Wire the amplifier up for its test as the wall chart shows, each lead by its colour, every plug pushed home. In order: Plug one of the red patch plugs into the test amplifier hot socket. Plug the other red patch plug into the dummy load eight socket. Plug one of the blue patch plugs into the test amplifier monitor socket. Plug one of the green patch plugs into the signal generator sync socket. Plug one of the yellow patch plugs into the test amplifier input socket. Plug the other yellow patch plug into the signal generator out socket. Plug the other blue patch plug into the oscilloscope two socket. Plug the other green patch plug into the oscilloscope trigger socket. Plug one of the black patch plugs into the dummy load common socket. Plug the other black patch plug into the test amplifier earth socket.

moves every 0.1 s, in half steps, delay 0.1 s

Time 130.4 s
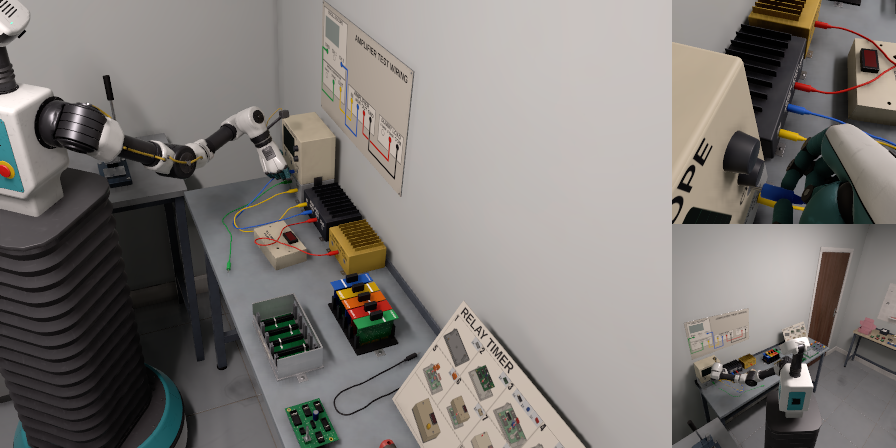C535 R470776707536584541531531410001t517535606i519558607m507544566r490542558l478541553e392732650

R502498502t503515493i503486492
R506498504t503519489i503483489r500501499
R508498505m500500499
R512496505i504482488r500501499l500500499
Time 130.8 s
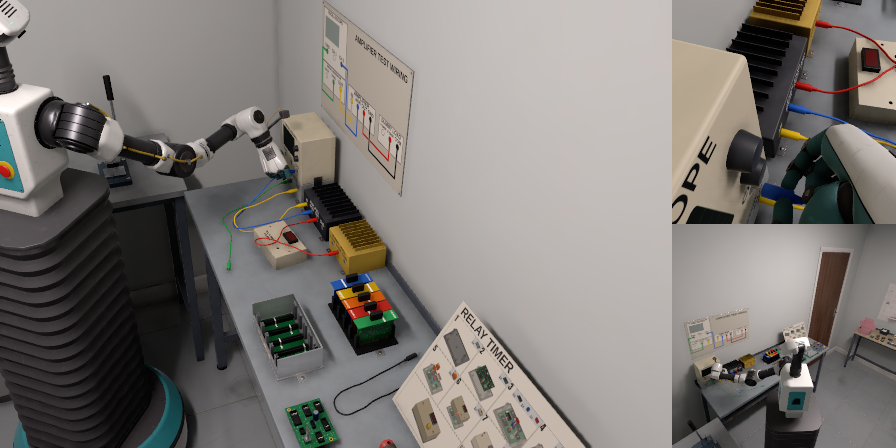C535 R470777708536584541531531410000t517536606i518558607m507544565r490542558l478542552e392731651

R512496505m500501498
R514494505r500500499
R516494507
R517492509
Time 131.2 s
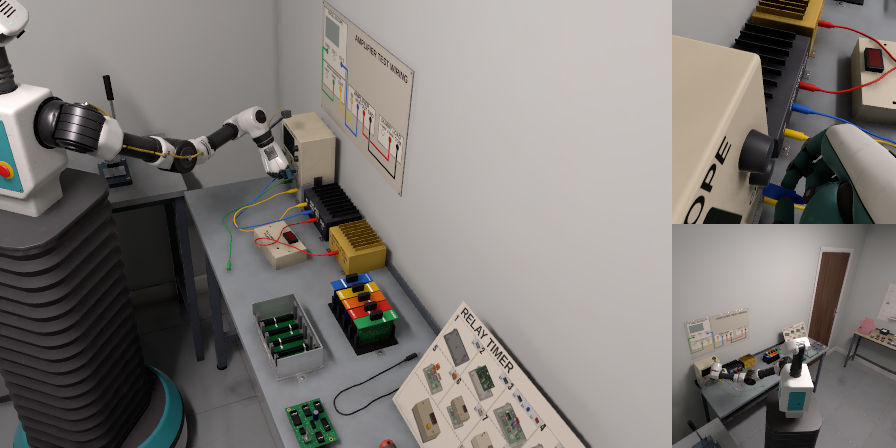C535 R471777708536584541531530410000t516537605i518558607m507545563r490543557l478542551e393729653

R519492509
hold
R512492507502500500500
hold
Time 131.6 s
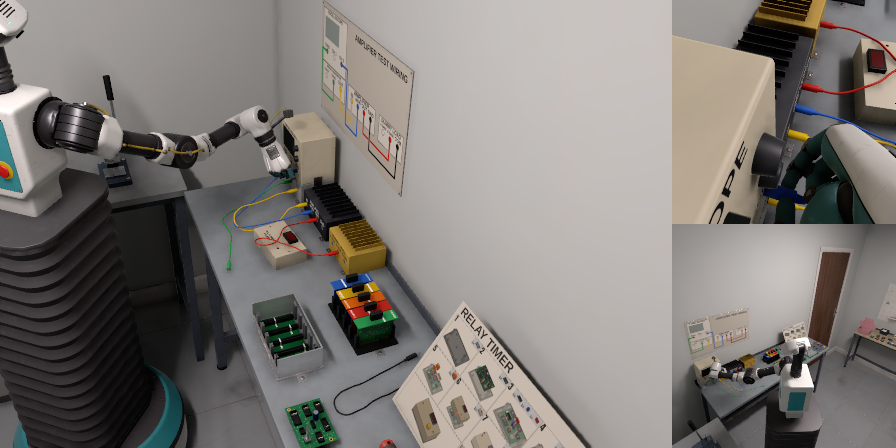C535 R473777709536584540530530410000t516537605i518558607m507545563r490543556l478542551e394726654

hold
R508494503t503514493i503486492
R502496498t501505498i501495498
R498498496t500499500i500501500
